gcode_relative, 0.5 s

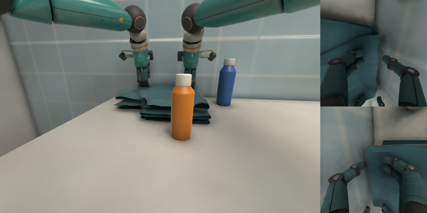R 774 -26 82, 58 -2 -81, -81 0 -58, 41, tips 0 -30 146, 12 29 147, -12 29 147. L 772 152 84, 58 0 -82, 82 0 58, 41, tips 0 30 145, 12 -29 147, -12 -29 147. Base. Head 8 18. Camera 188 13 156, 94 13 -31, 14 -99 0

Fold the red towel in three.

T1 G91 G1 X-14.1 Y3.4 Z53.1 A-0.1 B0.1 C0.5 S41.5
T2 G91 G1 X-14.8 Y-1.0 Z41.9 A0.1 B0.8 C-0.5 S41.6
